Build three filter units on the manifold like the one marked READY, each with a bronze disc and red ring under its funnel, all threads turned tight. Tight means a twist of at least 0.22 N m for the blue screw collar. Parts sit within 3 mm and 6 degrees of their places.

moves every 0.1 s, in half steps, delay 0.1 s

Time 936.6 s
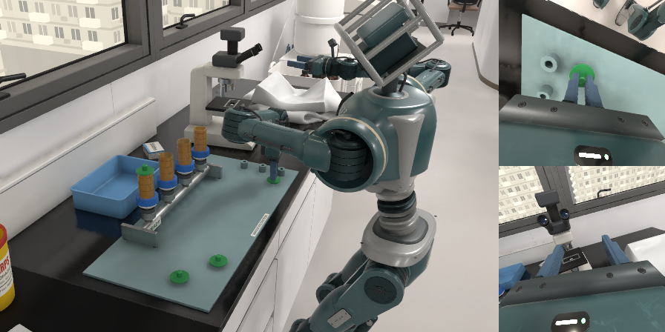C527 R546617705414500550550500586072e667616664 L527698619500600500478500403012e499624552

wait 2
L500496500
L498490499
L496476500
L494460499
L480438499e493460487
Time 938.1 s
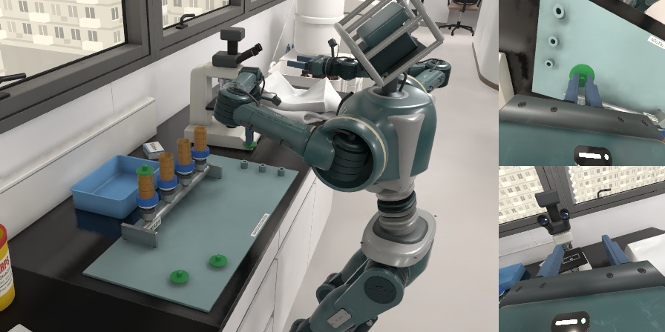C527 R546617705414500550550500586072e667616664 L503663617501600500478500402012e494607543

L408434496
L408438496501500503500
L409442494
L415452495
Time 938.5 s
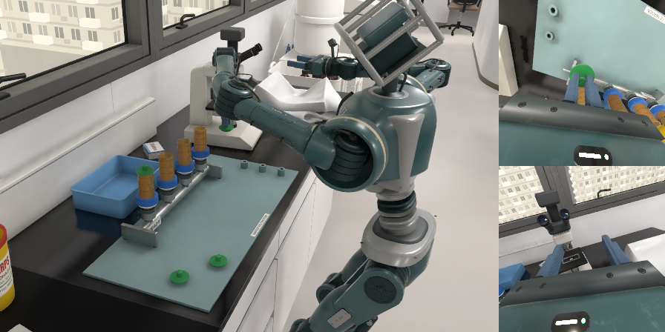C527 R546617705414500550550500586072e667616664 L484648616501600500478500402012e495602542

L423462497
L441480497
L459496497
L479506498
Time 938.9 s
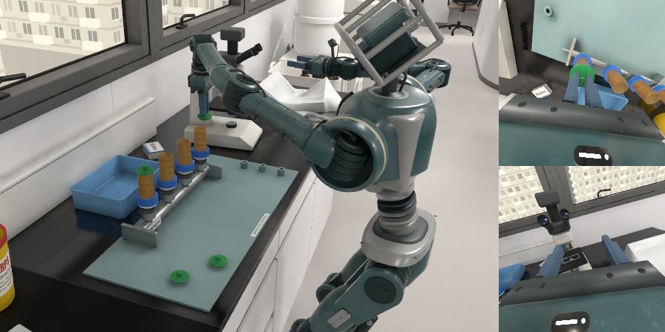C527 R546617705414500550550500586072e667616664 L468640615501600500478500402012e500601548

L491506500
hold
L500502500
hold
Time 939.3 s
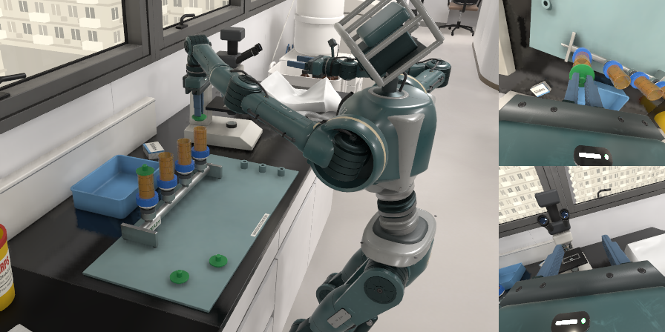C527 R546617705414500550550500586072e667616664 L465641614500600500478500402012e501601550

hold
hold
L501506498
L502514496
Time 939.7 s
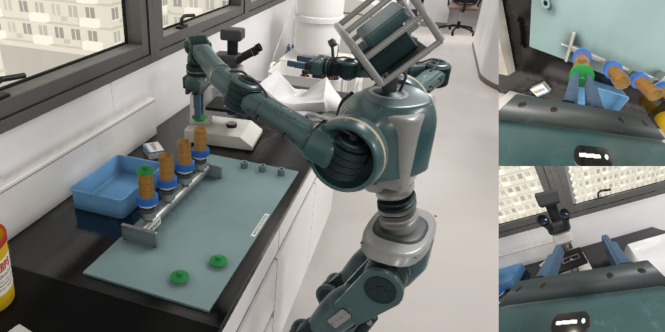C527 R546617705414500550550500586072e667616664 L466642614500600500478500402012e500602549

L501526498
L500534500
L500534500
L500528500
